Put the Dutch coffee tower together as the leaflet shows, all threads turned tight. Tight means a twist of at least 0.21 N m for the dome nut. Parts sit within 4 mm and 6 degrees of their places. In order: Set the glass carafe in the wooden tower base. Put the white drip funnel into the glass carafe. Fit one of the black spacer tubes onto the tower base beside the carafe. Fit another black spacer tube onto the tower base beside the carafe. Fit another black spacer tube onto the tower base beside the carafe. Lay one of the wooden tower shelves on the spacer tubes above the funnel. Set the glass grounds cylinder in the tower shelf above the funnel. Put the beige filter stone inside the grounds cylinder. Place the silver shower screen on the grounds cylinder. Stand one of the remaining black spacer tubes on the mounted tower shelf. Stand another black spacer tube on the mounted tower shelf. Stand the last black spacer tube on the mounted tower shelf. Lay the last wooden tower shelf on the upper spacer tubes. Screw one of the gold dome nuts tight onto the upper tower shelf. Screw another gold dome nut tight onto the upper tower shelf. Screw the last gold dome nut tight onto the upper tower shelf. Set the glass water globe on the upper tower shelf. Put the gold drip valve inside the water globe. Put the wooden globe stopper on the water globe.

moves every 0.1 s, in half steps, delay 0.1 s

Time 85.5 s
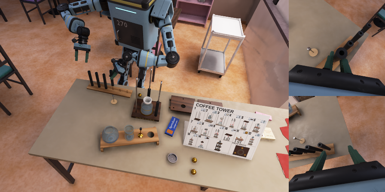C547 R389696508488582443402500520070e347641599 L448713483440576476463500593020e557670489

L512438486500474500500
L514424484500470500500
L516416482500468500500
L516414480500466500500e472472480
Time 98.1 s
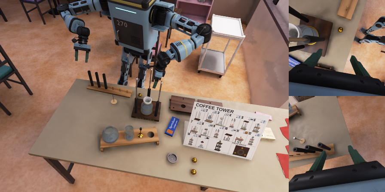C547 R389696508488582443402500520070e347641599 L531712470482598498514505599090e603627503

L534514484494534494500
L534514484494534492500
L534514484492534492500
L534512484492534492500
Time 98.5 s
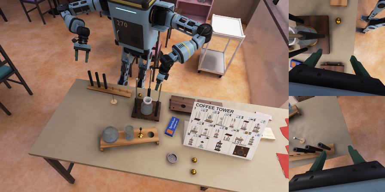C547 R389696508488582443402500520070e347641599 L539715467486599497540508591090e605627505

L534512486492534494500
L534514484492534494500
L532514484494534492500
L532514484494534492500
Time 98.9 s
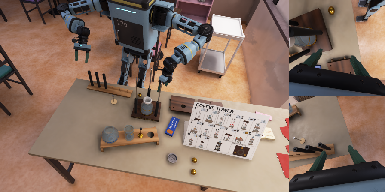C547 R389696508488582443402500520070e347641599 L546718463490599494563511577090e607628507

L534514484492534494500
L534512484492534494500
L532512484492534492500
L532514484492534492500
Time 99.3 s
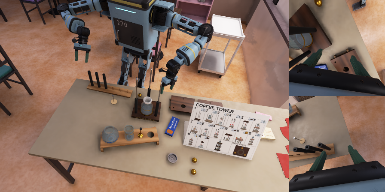C547 R389696508488582443402500520070e347641599 L554721460493599491582511557090e608629509

L534514484494534494500
L534512484494534494500
L534512484492534492500
L532514484492534492500
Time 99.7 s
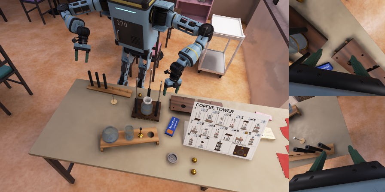C547 R389696508488582443402500520070e347641599 L561724456496599488594508533090e609629511

L532514482492534494500
L532514484494534494500
L532512484494534494500
L530512484492532494500
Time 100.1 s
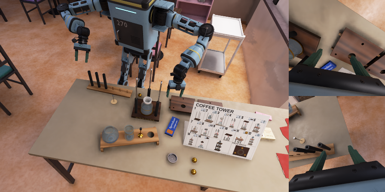C547 R389696508488582443402500520070e347641599 L569727453497599483600504506090e610630512

L528512486492530494500
L520508490496522496500
L512504494498514498500
L506502496498508498500
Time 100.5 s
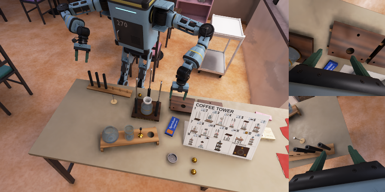C547 R389696508488582443402500520070e347641599 L574729450496598480599501486090e611630513

hold
hold
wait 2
L500510498
L502522498
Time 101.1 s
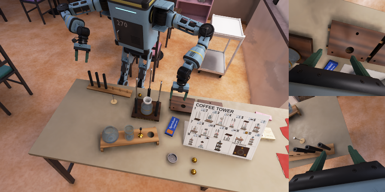C547 R389696508488582443402500520070e347641599 L575729450497598479599500484090e611630513

L502538496500498500500
L502550494
L500554492
L498552492e476522472
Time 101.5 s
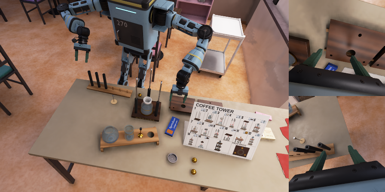C547 R389696508488582443402500520070e347641599 L575737449497598479599500485090e607632508

L498540492
L500526496
hold
L500504500
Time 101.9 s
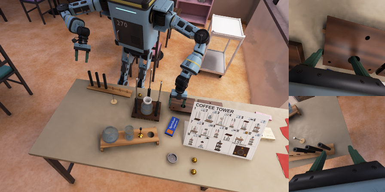C547 R389696508488582443402500520070e347641599 L575746447497598479599500485090e603635503

L500500500
L500500500500500500480
hold
hold
